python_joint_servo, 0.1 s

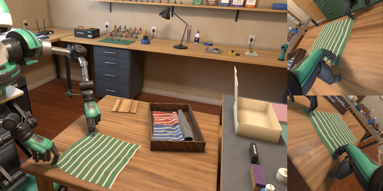R joints 30 39 -39 113 35 -70 18, 481 -117 762, -5 -2 -100, 88 47 -6, 52, tips 15 13 124, 23 81 125, 6 80 126, -10 40 66, -22 39 60. L joints 73 63 -87 109 65 -41 12, 489 179 762, -5 3 -100, -76 64 6, 52, tips 15 -13 124, 24 -80 125, 6 -80 125, -10 -41 66, -21 -39 59. Torso joints 214. Base. Camera 1146 -629 1425, -36 83 -42, 91 42 4
right.servo_j([0.529, 0.683, -0.675, 1.980, 0.605, -1.219, 0.311])
right.gripper.move(0.052)
right.move_thumb(0.015, 0.013, 0.124)
right.move_index(0.023, 0.081, 0.125)
right.move_middle(0.006, 0.080, 0.126)
right.move_ring(-0.010, 0.040, 0.066)
right.move_little(-0.022, 0.039, 0.060)
left.servo_j([1.271, 1.096, -1.523, 1.901, 1.139, -0.721, 0.208])
left.gripper.move(0.052)
left.move_thumb(0.015, -0.013, 0.124)
left.move_index(0.024, -0.080, 0.125)
left.move_middle(0.006, -0.080, 0.125)
left.move_ring(-0.010, -0.041, 0.066)
left.move_little(-0.021, -0.039, 0.059)
torso.move(0.214)
base.move(0.000, 0.000, 0.000)

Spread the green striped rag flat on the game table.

right.servo_j([0.577, 0.656, -0.667, 1.967, 0.611, -1.271, 0.328])
right.move_index(0.023, 0.080, 0.125)
right.move_little(-0.021, 0.039, 0.060)
left.servo_j([1.291, 1.085, -1.497, 1.901, 1.125, -0.758, 0.275])
left.move_index(0.024, -0.080, 0.126)
left.move_middle(0.006, -0.081, 0.125)
left.move_little(-0.021, -0.040, 0.059)
